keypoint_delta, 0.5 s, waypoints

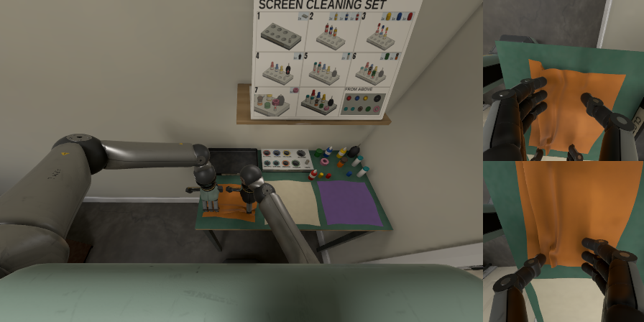R 33 750 300, 0 100 -2, 1 2 100, 56, tips 0 -37 145, 23 37 146, 0 37 146, -23 37 146. L -129 751 309, 0 100 -3, 1 3 100, 53, tips 0 37 145, 23 -34 146, 0 -34 147, -23 -34 147. Base. Head 0 54. Camera 788, 0 81 58, 100 0 0

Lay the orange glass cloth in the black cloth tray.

R500510496500500496500500504t500499500i500500500m500500500r500500500 L500510496500500504500500496t500501500i500497500m500497500r500497500 B499499500
